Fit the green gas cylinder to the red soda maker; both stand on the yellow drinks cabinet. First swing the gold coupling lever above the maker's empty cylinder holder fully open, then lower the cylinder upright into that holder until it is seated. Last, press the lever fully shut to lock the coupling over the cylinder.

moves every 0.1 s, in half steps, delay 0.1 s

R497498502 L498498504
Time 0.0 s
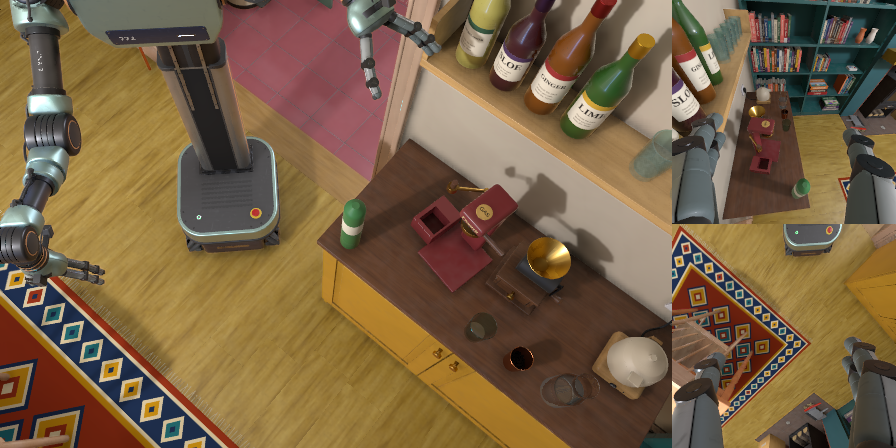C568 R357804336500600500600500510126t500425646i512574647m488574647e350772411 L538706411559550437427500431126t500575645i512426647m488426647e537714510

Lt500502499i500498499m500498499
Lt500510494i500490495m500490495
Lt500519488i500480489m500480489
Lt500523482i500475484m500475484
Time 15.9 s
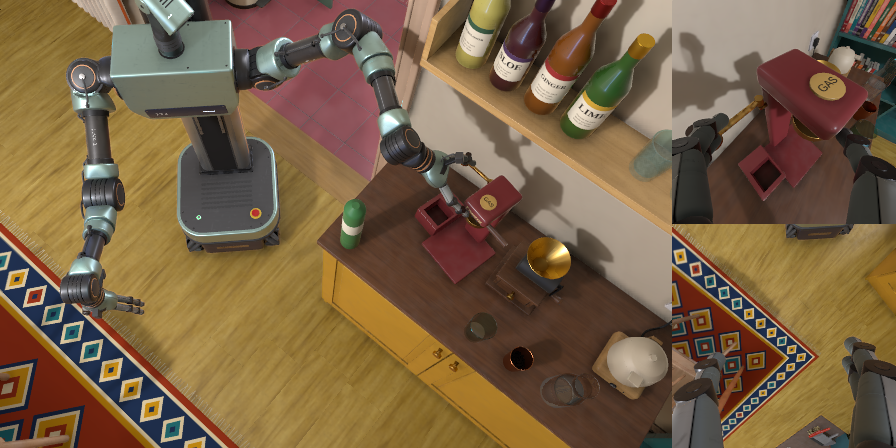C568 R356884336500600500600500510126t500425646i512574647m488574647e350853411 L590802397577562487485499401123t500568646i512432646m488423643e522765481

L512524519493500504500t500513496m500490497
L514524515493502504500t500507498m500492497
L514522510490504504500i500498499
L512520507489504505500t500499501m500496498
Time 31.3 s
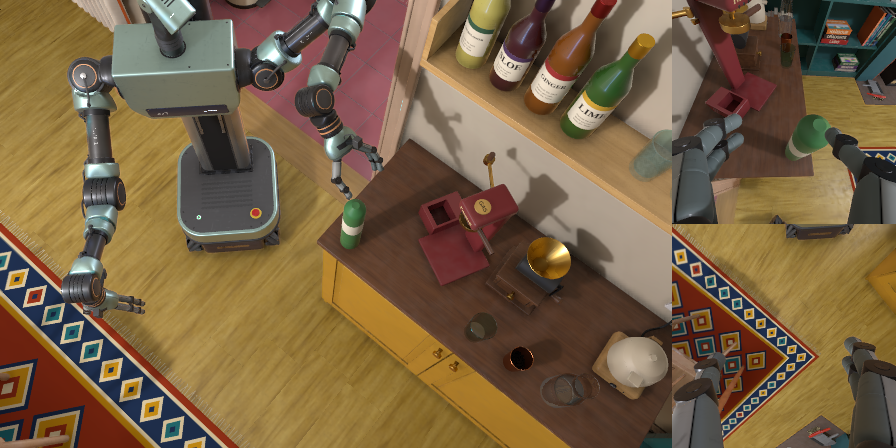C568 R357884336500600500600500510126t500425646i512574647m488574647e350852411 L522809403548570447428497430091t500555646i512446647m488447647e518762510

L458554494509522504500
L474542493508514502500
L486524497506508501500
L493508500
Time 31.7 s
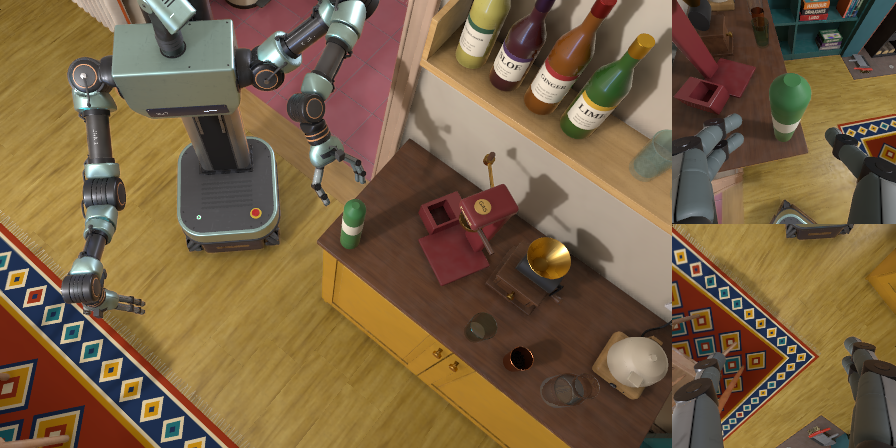C568 R357884336500600500600500510126t500425646i512574647m488574647e350852411 L514819402540574446420500440091t500555646i512446647m488447647e519762507

hold
hold
hold
hold
hold
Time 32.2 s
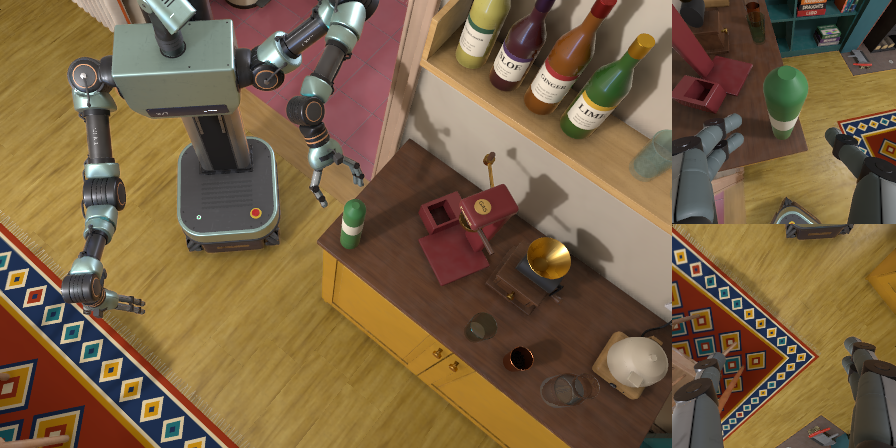C568 R357884336500600500600500510126t500425646i512574647m488574647e350853411 L514820401539575446419500442091t500555646i512446647m488447647e519762506

L499496503
hold
L499498503
hold
L499498503
L501498502t500495500i500504500m500504500
L506504494t500487500i500512500m500512500
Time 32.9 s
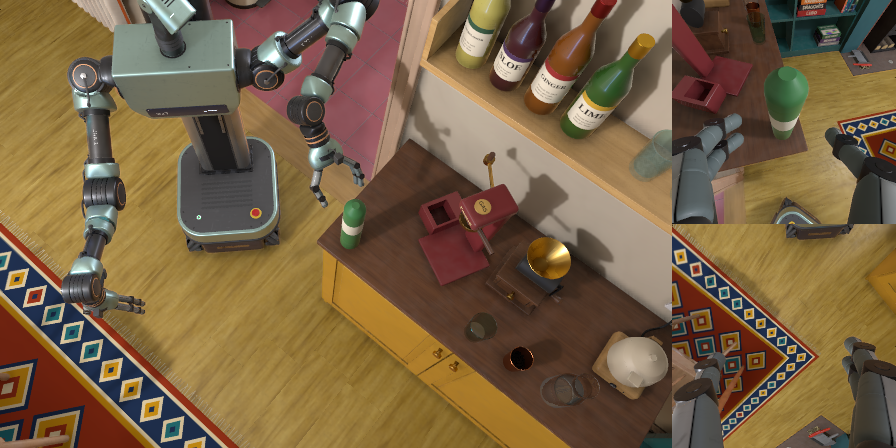C568 R357884336500600500600500510126t500425646i512574647m488574647e350852411 L514820401539575446419500442091t500555646i512446647m488447647e519762506

L514512484i500512500m500512500
L519518474i500512500m500512500
L521520470t500496500i500512500m500512500
L521520470t500497500i500512500m500512500
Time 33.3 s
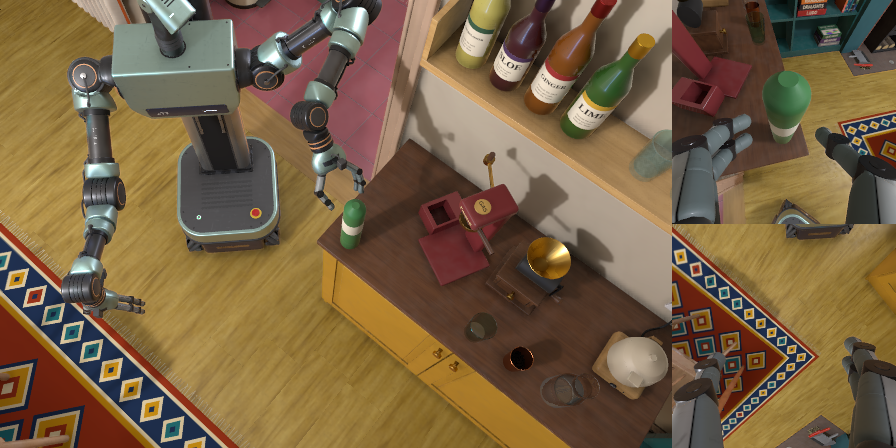C568 R357884336500600500600500510126t500425646i512574647m488574647e350853411 L516823398539575446419500442068t500543646i512457647m488458646e521763503

L522518472t500496500i500512500m500512500
L518514477t500490500i500505500m500505500
L514512481t500488500i500499500m500505500
L508508490t500494499i500505499m500504499
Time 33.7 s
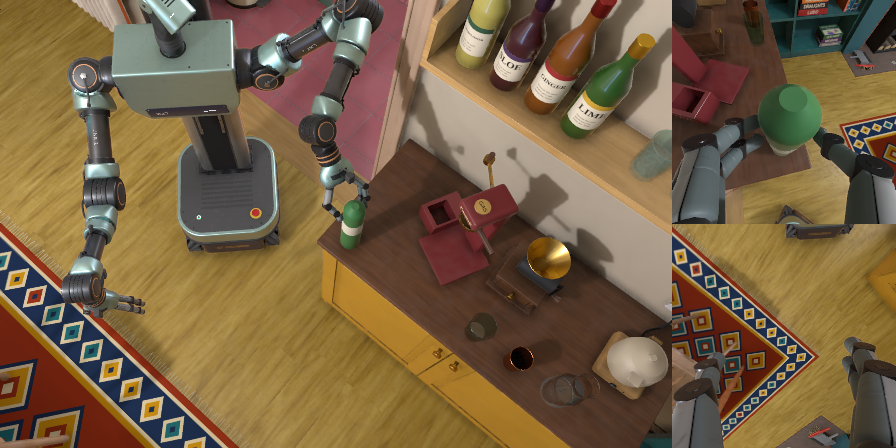C568 R357884336500600500600500510126t500425646i512574647m488574647e350853411 L522827391539575446419500442051t500537646i512468647m488470647e522763496

Lt500484495i500519495m500514496
L498500501t500473490i500530491m500524492
Lt500468489i500530491m500525492
Lt500466488i500531490m500525492
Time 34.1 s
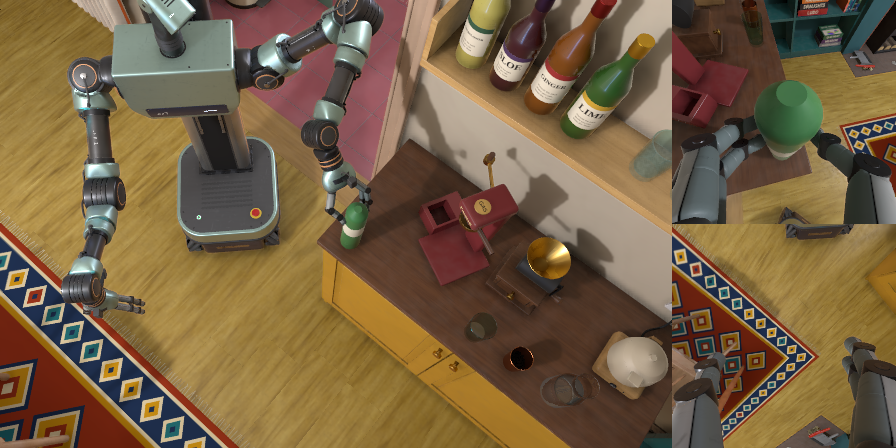C568 R357884336500600500600500510126t500425646i512574647m488574647e350853411 L522828390539575446419500442047t500535645i512469646m488473645e522763495

hold
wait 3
L499484503
L502470503
L516452506499496498500
